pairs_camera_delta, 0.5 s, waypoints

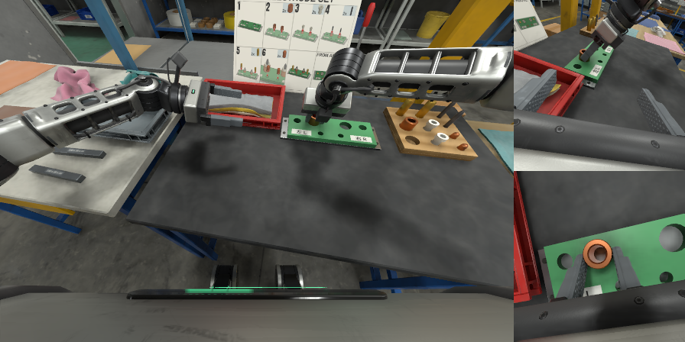R 182 -163 533, 8 12 99, 98 15 -10, 35. L -50 -166 444, 98 6 21, 7 82 -57, 110. Base. Head 0 55. Camera 1205, 0 -58 -82

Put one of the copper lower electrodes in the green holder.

R: position x=-2 y=+7 z=+10 rotation rx=-0.3 ry=-0.1 rz=-0.9 grip=-8 | L: position x=+0 y=-1 z=+1 rotation rx=-0.1 ry=-0.4 rz=+0.3 | base forward=+0 left=+0 turn_left=+0.0
